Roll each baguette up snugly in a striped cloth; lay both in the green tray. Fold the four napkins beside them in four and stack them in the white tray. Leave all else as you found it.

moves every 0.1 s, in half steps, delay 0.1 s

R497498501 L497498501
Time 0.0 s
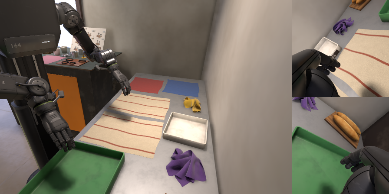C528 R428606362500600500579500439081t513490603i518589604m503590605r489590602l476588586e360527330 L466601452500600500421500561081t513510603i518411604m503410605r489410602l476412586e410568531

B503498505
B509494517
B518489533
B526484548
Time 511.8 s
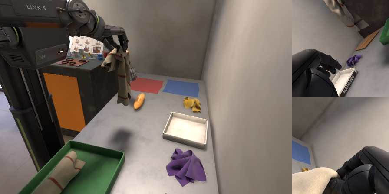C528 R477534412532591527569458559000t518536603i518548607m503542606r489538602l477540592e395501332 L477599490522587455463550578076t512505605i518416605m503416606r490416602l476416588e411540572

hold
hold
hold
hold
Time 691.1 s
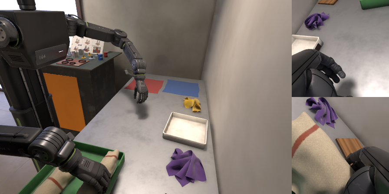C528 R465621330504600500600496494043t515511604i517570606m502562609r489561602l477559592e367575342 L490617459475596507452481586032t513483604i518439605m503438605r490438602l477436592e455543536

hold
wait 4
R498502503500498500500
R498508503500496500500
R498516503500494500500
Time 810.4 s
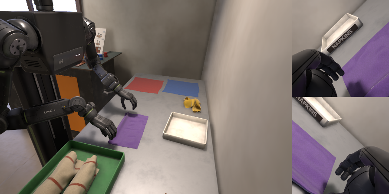C528 R460631397520598495594479475031t512518604i518561605m504561605r489561602l477563591e362593372 L479631458520598494407521531044t512489604i517433606m503432605r490433602l477431591e409582532

R489480480500500504500 L509478480504534505500
R489484480500500504500 L510484478502538504500
R489484480 L511486477501540505500
R486486480502500504500 L511486477501540505500
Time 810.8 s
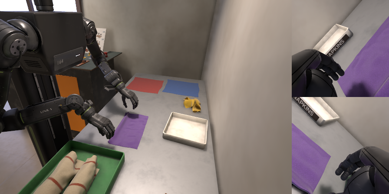C528 R458627394518598495595481475031t512518604i518561605m504561605r489561602l477563591e361592368 L480627455516598493415518549044t512489604i517433606m503432605r490432602l477431591e418579536

R486486480 L511484477503540506500
R487486478502500504500 L509486477504540505500
R487486478500500504500 L509486477502540504500
R489488480 L510486478502540504500
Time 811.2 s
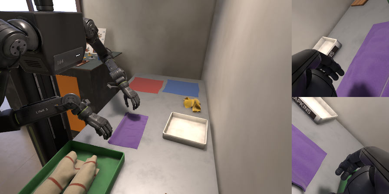C528 R456625391516599496595483474031t512518604i518561605m504561605r489561602l477563591e359591365 L482625451511599491428514568044t512489604i517433606m503432605r490432602l477431591e430574539

R488488481501500503500 L510486478501538505500
R489490484501500503500 L508488482502532504500
R490490485 L507490483502528504500
R492492490 L504490489501520503500
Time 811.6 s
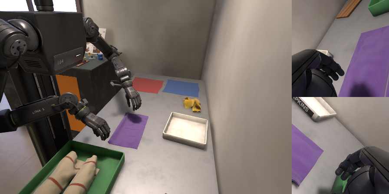C528 R455623388514599496596485474031t512518604i518561605m504561605r489561602l477563591e358590362 L484623447507599491443511582044t512489604i517433606m503432605r490432602l477431591e441570540

R495496492 L502492492501514503500
R496498495 L500496496
L499498497500504500500
R498498499
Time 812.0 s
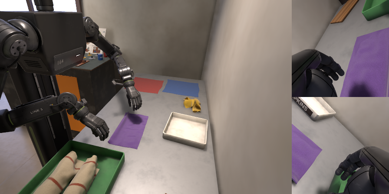C528 R454622387514599496596486475031t512518604i518561605m504561605r489561602l477563591e358589361 L484622446505599491450510586044t512489604i517433606m503432605r490432602l477431591e445568539

hold
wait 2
L499500497500502500500t500502500i500497500m500498500r500497500l500498500
L499502495500506500500t500503500m500497500r500496500
L498504487502512501500
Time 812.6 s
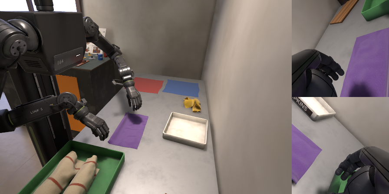C528 R454622387514599496596486474031t512518604i518561605m504561605r489561602l477563591e357589361 L484622446505599491451510586046t512490604i517431606m503431605r490431602l477429591e445568539

L498508483502518501500l500498500
L498510476502526501500
L498514471503532499500
L497514466504536500500
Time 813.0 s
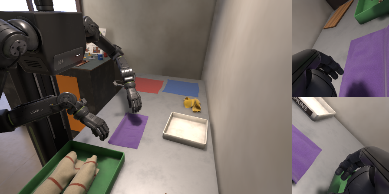C528 R454622387514599496596486474031t512518604i518561605m504561605r489561602l477563591e358589361 L484624443504600492461509592050t512492604i517430606m503429605r490429602l477427591e448569537

L497516466504538500500
L498516464504540500500e548498466
L498518464504540500500
L498518464503540502500
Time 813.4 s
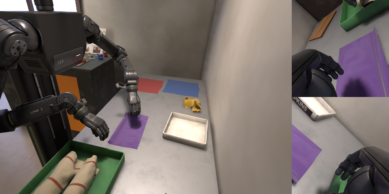C528 R454622387514599496596486474031t512518604i518561605m504561605r489561602l477563591e358589361 L484627437502600494482507598050t512492604i517430606m503429605r490429602l477427591e455569532

L497520466503538502500
L497522466503536502500
L496526467504534500500
L496530472503530499500
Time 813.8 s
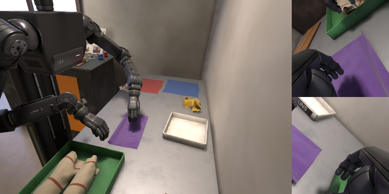C528 R454622387514599496596486474031t512518604i518561605m504561605r489561602l477563591e357589361 L484631431500600496504504600050t512492604i517430606m503429605r490429602l477427591e462570525

L497532477503526499500
L496534484503520499500
L498532487503514499500
L498530492501508498500
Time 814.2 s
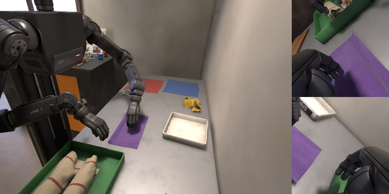C528 R454622387514599496596486474031t512518604i518561605m504561605r489561602l477563591e357589361 L483636428499600498519503598050t512492604i517430606m503429605r490429602l477427591e465572518

L498528496500504500500
L498522499
L498518499
L498512499
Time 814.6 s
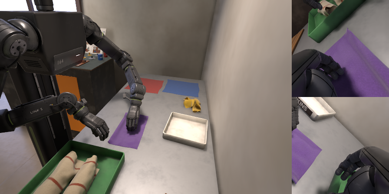C528 R454622387514599496596486474031t512518604i518561605m504561605r489561602l477563591e357589361 L483641427499600498521502598050t512492604i517430606m503429605r490429602l477427591e465574515

hold
hold
L499504502
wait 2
Lt500496500i500502500m500503500r500503500l500504500
Lt500494500i500505500m500505500r500505500l500506500
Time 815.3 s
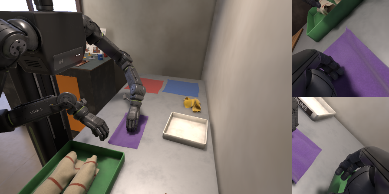C528 R454622387514599496596486474031t512518604i518561605m504561605r489561602l477563591e357589361 L483642427499600498521502598050t512492604i517430606m503429605r490429602l477427591e465575515

Ll500506500
Li500505500m500505500r500505500l500506500
Lt500495500i500505500m500505500r500505500l500506500
Li500506500m500505500r500505500l500506500
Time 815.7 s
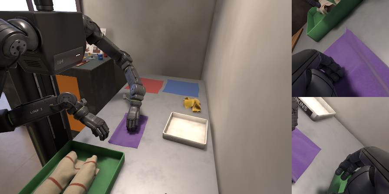C528 R454622387514599496596486474031t512518604i518561605m504561605r489561602l477563591e357589361 L483642427499600498521502598042t512490604i517435606m503435605r490434602l477435592e465575515

Lt501495500i500506500m500505500r500506500l500506500
Lt501495500i500506500m500505500r500506500l500505500
Lt501495500i500506500m500505500r500506500l500505500
Lt500495500i500506500m500505500r500506500l500505500
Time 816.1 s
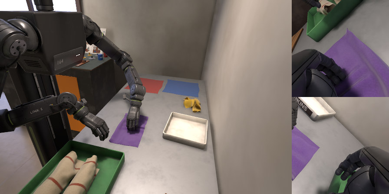C528 R454622387514599496596486474031t512518604i518561605m504561605r489561602l477563591e357589361 L483642427499600498521502598032t512486604i517442606m503441605r490441603l476442592e465575515

Lt500495500i500506499m500505500r500506500l500505500
Lt500495500i500507499m500505500r500506500l501505500
Lt500495500i500506500m500505500r500506500l501505500
Lt500495500m500505500r500506500l500505500
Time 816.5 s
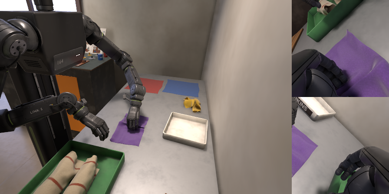C528 R454622387514599496596486474031t512518604i518561605m504561605r489561602l477563591e357589361 L483642427499600498521502598021t512482604i517449605m503448605r490449603l477448592e465575515

Lt500495500i500505500m500505500r500506499l500505500
Lt501494500i500506500m500505500r500506499l500505500
Lt501494500i500506499m500505500r500506500l500505500
Lt500493500i500507498m500505500r500505500l500505500
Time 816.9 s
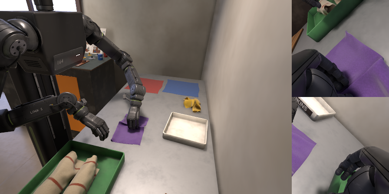C528 R454622387514599496596486474031t512518604i518561605m504561605r489561602l477563591e357589361 L483642427499600498521502598012t512479605i517454606m503454605r489456602l477455592e465575515

Lt500492500i500506498m500506500r500504500
Lt501497500m500506500
Lt502488497i500503499m501503499
Lt503478493i499509496m501505497
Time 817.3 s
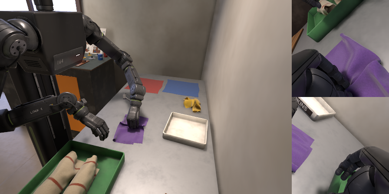C528 R454622387514599496596485474031t512518604i518561605m504561605r489561602l477563591e357589361 L483642427499600498521502598003t512475605i518460605m503460606r489461602l477460592e465575515

Lt503471489i498512494m501506496
hold
Li497513494m501508496
Lt503472489
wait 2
